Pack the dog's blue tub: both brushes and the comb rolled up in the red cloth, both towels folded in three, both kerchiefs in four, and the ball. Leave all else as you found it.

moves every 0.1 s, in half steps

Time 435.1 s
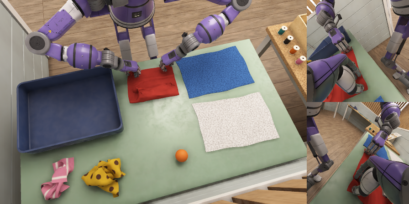C569 R475756396500600499597501523021t515527625i521563625m504562625r487562622e382682391 L526756408500600500597500523021t515473625i521436625m504438625r488438622e607682449

R506510501i500496500m500495500r500495500 L494506499t500493499i500504500m500504500r500505500
R506510501502500499500i500496500m500495500r500495500 L494506499i500504500m500505500r500505500
R504510502i500496500m500494499r500495500 L494506499t501493499i500504500m500505500r500505500
R504510502i500496500m500494500r500495500 L496506498t501495500i500504500m500505500r500505500
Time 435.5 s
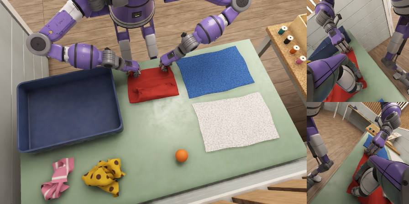C569 R476756397499600499597501523018t514523625i521558625m504555625r487556622e383683390 L524756408500600500597500523010t515467624i521442625m504444625r488444622e607682447

R506510501i500495500m500495500r500494500 L496506498i500504500m500505500r500505500
R506510501i500495500m500495500r500494500 L496506498t500496500i500504500m500505500r500506500
R504510499i500495500m500495500r500494500 L494506499t500494500i500504500m500505500r500506500
R503510501i500495500m500495500 L494508499t500493500i500504500m500505500
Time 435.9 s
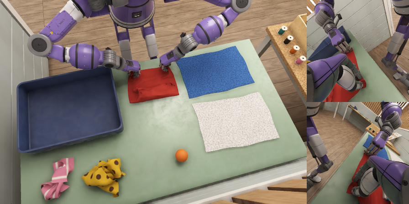C569 R477756397500600499597501523012t514524625i521552626m504549626r487548622e384683389 L523756407500600500597500523004t515466625i521446625m504449626r488451622e607683446

R503510501t501504499i500495499 L494508499t500493500i500504500m500505500
R503510501t501508499i500498499m500499499 Lt500490499i500505500
Rt502520496i499493497m500497498 Lt500488498i500505499
Rt504530491i498489495m501494496 Lt501487498
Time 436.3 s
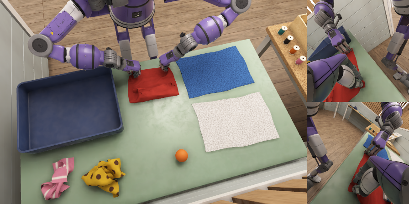C569 R477757397499600499597501523000t515532624i521546624m504547625r487547622e385684389 L523756407501600500597499523000t514464626i521450625m504452626r488453622e606683446

Rt505533487i498485493m501492496 Lt501487496i500503499m500503498
Rt504528488i499485493m501492496 Lt503475491i499510496m501506497
Rt504529488 Lt504465484i498517493m501509495
Ri498485492 Lt505463482i498518491m501510494
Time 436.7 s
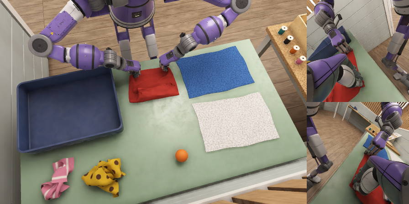C569 R477757397500600499597500523000t515535623i521546624m504544624r487547622e385684389 L523756407501600500597499523000t514462626i521451625m505453626r488453622e606683446

Rt504530487i498484492 L500508500
Lt505463482
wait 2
Ri498483491
hold
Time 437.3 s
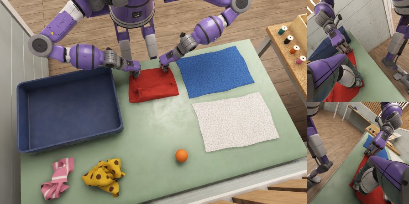C569 R477757397500600499597500523000t514535623i521546624m504545624r487547622e385684389 L523756407500600500597500523000t513461626i520450625m503453625r488453622e606683446

R499500498503500501500 L501502497
R499492496e503486493 L501492494503500501500
R500482493504500499500e501482494 L500482493504500502500e500486493
R501478494506500501500 L501478494504500502500
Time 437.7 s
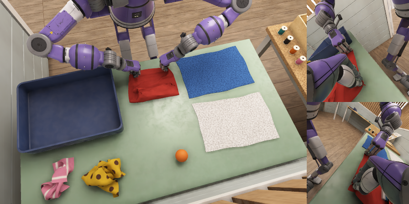C569 R477754396500600502597500523000t515535624i521546624m504545624r487547622e385682388 L523754406499600502597500523000t513461625i520450625m503453625r488453622e607682445

R501478494506500501500 L501478494506500501500
R501478494506500501500 L501478494506500501500
R501484494 L499484496
hold
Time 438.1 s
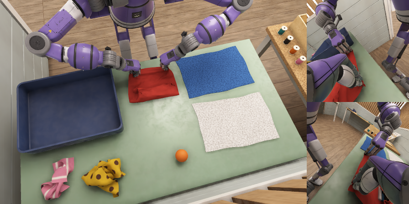C569 R477750395499600505597500523000t515535624i521546624m504545624r487547622e385679388 L523750405499600505597500523000t513460625i520450625m503453625r488453622e607680444

hold
hold
hold
hold
hold
Lt506465483
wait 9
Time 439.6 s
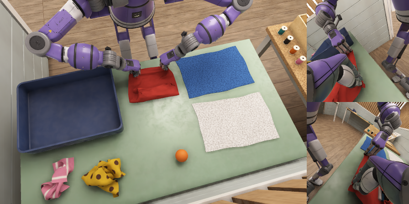C569 R477750395499600505597500523000t515535624i521546624m504545624r487547622e385679388 L523750405499600505597500523000t512459625i521450625m503451626r488453622e607680444

hold
hold
hold
hold
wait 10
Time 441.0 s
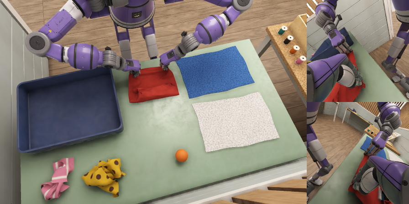C569 R477750395499600505597500523000t515535624i521546624m504545624r487547622e385679388 L523750405499600505597500523000t512460625i520450625m503451626r488453622e607680444

hold
L500500500
hold
hold
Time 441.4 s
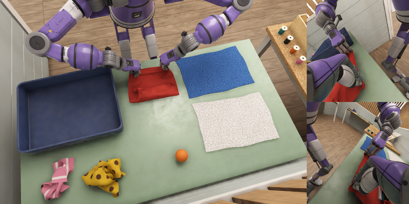C569 R477750395499600505597500523000t515535624i521546624m504545624r487547622e385679388 L523750405499600505597500523000t512459625i521450625m503451626r488453622e607680444

hold
hold
hold
hold
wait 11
